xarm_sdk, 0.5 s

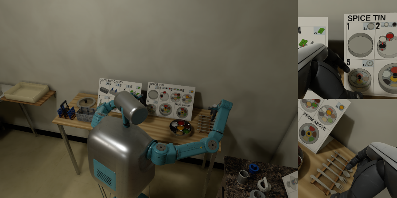R 635 -340 224, -7 16 -98, 92 40 0, 39, tips 15 9 124, 15 84 126, 6 44 74. L 539 191 188, 43 -44 -79, -71 -70 0, 31, tips 15 -15 124, 15 -78 125, 6 -44 74. Base. Camera -527 -614 1194, 66 47 -59, 57 -82 -2
right.set_servo_cartesian([634.9, -340.3, 223.5, 180.0, -10.1, 113.6])
right.set_gripper_position(349)
right.move_thumb(15.1, 9.4, 124.5)
right.move_index(14.9, 84.1, 125.7)
right.move_middle(6.2, 43.5, 73.9)
left.set_servo_cartesian([539.4, 190.5, 188.0, -179.7, -38.2, -45.8])
left.set_gripper_position(276)
left.move_thumb(15.1, -14.8, 124.3)
left.move_index(15.3, -78.2, 125.4)
left.move_middle(6.5, -43.8, 74.2)
base.move(0.0, 0.0, 0.0)

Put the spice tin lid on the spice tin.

right.set_servo_cartesian([635.0, -340.5, 223.4, 180.0, -10.1, 113.6])
right.set_gripper_position(351)
right.move_thumb(15.0, 8.9, 124.4)
right.move_index(14.9, 84.7, 125.6)
right.move_middle(6.3, 43.7, 73.6)
left.set_servo_cartesian([514.5, 314.6, 191.8, -179.6, -38.0, -28.3])
left.set_gripper_position(279)
left.move_thumb(15.5, -14.8, 124.3)
left.move_index(15.3, -78.3, 125.4)
left.move_middle(6.5, -43.8, 73.6)
base.move(0.0, -0.1, 0.0)
